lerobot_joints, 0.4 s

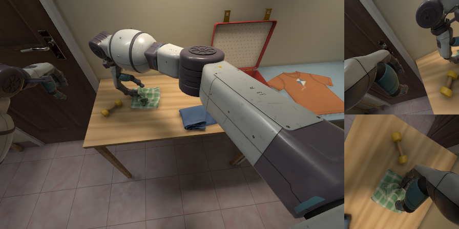R joints 104 -7 -89 47 71 -95 -30, 786 119 64, -7 -77 -63, 6 63 -78, 49, tips 21 23 153, 30 93 154, 6 92 154. L joints 41 47 -1 124 30 -84 34, 686 405 185, 20 4 -98, -96 -18 -20, 41, tips 22 -27 153, 29 -88 155, 6 -88 155. Torso joints 436. Base. Head -6 54. Camera 210 -8 600, 59 -6 -81, -10 -99 0
{"right_j1.pos": 104.5, "right_j2.pos": -6.9, "right_j3.pos": -88.6, "right_j4.pos": 46.9, "right_j5.pos": 71.3, "right_j6.pos": -95.4, "right_j7.pos": -30.1, "right_grip.pos": 41, "right_thumb_x.pos": 21.3, "right_thumb_y.pos": 23.1, "right_thumb_z.pos": 153.0, "right_index_x.pos": 29.7, "right_index_y.pos": 92.6, "right_index_z.pos": 154.1, "right_middle_x.pos": 5.7, "right_middle_y.pos": 92.0, "right_middle_z.pos": 154.3, "left_j1.pos": 41.2, "left_j2.pos": 47.4, "left_j3.pos": -1.4, "left_j4.pos": 124.1, "left_j5.pos": 29.7, "left_j6.pos": -83.7, "left_j7.pos": 33.6, "left_grip.pos": 34, "left_thumb_x.pos": 21.6, "left_thumb_y.pos": -27.2, "left_thumb_z.pos": 153.4, "left_index_x.pos": 29.5, "left_index_y.pos": -88.3, "left_index_z.pos": 154.9, "left_middle_x.pos": 5.6, "left_middle_y.pos": -88.1, "left_middle_z.pos": 155.0, "t1.pos": 435.6, "forward.pos": 0.0, "left.pos": 0.0, "turn_left.pos": 0.0, "pan.pos": -6.0, "tilt.pos": 54.0}

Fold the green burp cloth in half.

{"right_j1.pos": 104.4, "right_j2.pos": -7.1, "right_j3.pos": -86.8, "right_j4.pos": 47.2, "right_j5.pos": 71.7, "right_j6.pos": -93.9, "right_j7.pos": -29.9, "right_grip.pos": 41, "right_thumb_x.pos": 21.6, "right_thumb_y.pos": 22.4, "right_thumb_z.pos": 153.1, "right_index_x.pos": 29.7, "right_index_y.pos": 92.7, "right_index_z.pos": 154.1, "right_middle_x.pos": 5.7, "right_middle_y.pos": 92.1, "right_middle_z.pos": 154.2, "left_j1.pos": 41.2, "left_j2.pos": 47.4, "left_j3.pos": -1.4, "left_j4.pos": 124.1, "left_j5.pos": 29.7, "left_j6.pos": -83.7, "left_j7.pos": 33.6, "left_grip.pos": 34, "left_thumb_x.pos": 21.6, "left_thumb_y.pos": -27.3, "left_thumb_z.pos": 153.4, "left_index_x.pos": 29.8, "left_index_y.pos": -88.8, "left_index_z.pos": 154.7, "left_middle_x.pos": 5.5, "left_middle_y.pos": -88.2, "left_middle_z.pos": 154.9, "t1.pos": 435.6, "forward.pos": 0.1, "left.pos": 0.1, "turn_left.pos": 0.0, "pan.pos": -6.0, "tilt.pos": 54.0}
